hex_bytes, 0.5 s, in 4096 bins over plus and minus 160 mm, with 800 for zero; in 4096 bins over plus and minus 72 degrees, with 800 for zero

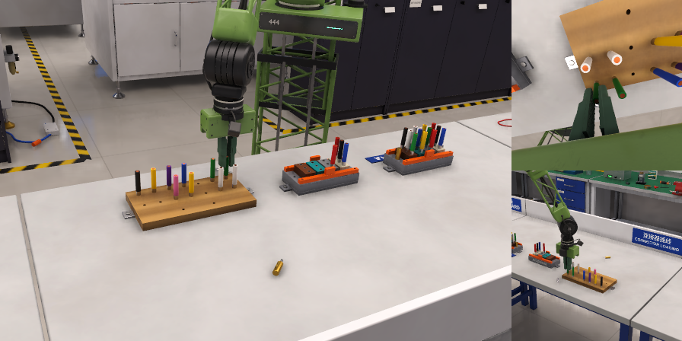R -34 536 1039, 0 100 0, -89 0 -45, 9. Base. Camera 583, 3 46 89, 100 -6 0

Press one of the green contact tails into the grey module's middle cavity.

8157B26B2800800800FFF800800800
